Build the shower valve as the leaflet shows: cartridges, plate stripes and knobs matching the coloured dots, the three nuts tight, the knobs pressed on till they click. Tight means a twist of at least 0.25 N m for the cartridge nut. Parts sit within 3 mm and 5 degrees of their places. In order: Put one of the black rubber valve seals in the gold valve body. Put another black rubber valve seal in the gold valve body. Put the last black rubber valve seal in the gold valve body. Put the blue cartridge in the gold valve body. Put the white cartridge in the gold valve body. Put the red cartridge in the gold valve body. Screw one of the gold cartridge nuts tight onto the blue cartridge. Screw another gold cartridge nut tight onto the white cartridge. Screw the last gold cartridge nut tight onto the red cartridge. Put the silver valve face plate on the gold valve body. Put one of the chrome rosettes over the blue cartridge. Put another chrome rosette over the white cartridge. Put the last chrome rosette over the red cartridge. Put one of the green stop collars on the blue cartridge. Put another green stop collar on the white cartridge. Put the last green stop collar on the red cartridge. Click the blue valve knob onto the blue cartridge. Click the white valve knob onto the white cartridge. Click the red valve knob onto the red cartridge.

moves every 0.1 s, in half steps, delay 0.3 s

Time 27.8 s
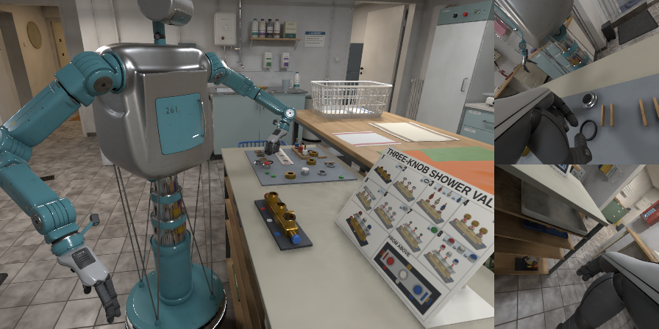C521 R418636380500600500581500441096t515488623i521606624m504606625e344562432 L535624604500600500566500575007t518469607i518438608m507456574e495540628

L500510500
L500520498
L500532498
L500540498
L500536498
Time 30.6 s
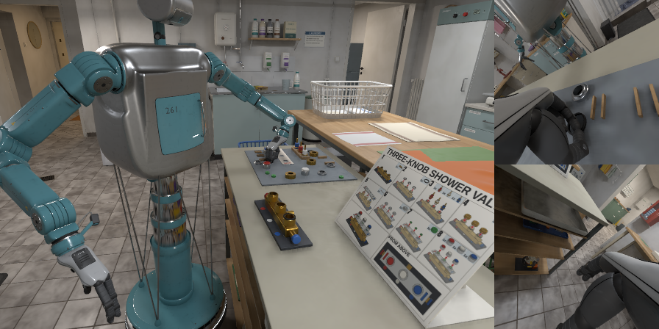C521 R418636380500600500581500441096t515488623i521606624m504606625e344562432 L535633604500600500566500575000t518462606i519449608m507456570e497546625

L519458419504500497500m500500497
L523466400505500495500e537478489
L521472390505500495500
L517478389503500495500
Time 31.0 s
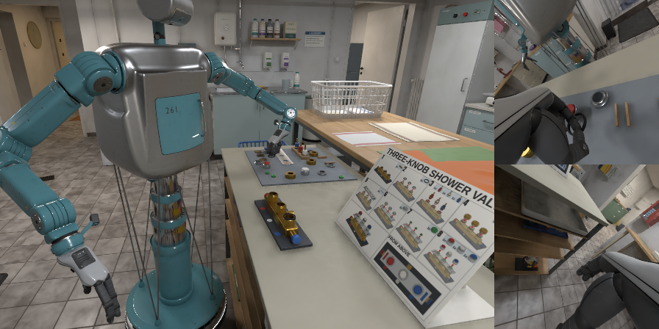C521 R418636380500600500581500441096t515488623i521606624m504606625e344562432 L537622596501600502566498575000t518462606i519449608m507456566e496540628

L515480391503500495500e540514468
L513484393505500495500e527546462
L511486387503500494500
L508488386503500494500
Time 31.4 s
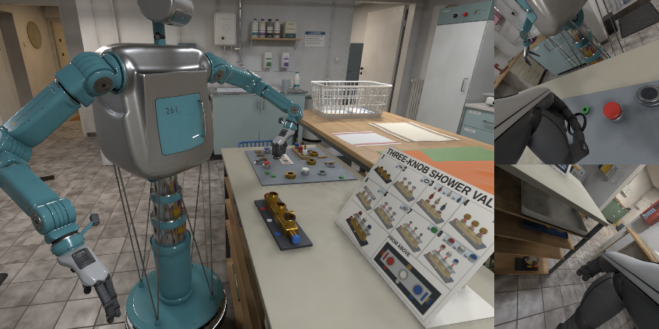C521 R418636379500600500581500441096t515488623i521606624m504606625e344563432 L541617573505600506566492575000t518462606i519449608m507456565e506536624

L506490384505500495500
L504488382505500495500
L500490383505500493500
L496492385505500493500
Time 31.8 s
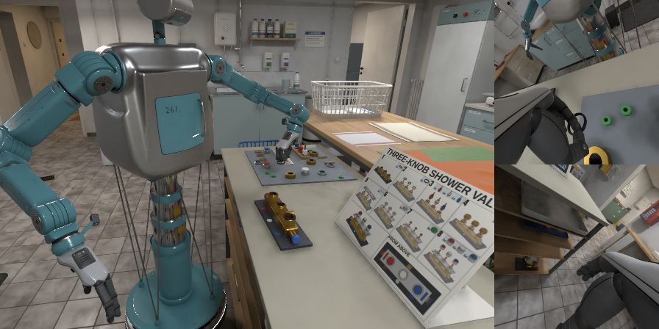C521 R418636380500600500581500441096t515488623i521606624m504606625e344562432 L543614550509599510565487574000t518462606i519449608m507456565e511547614

L494492386505500493500
L492492386505500493500
L488494385505500495500
L484496385505500495500
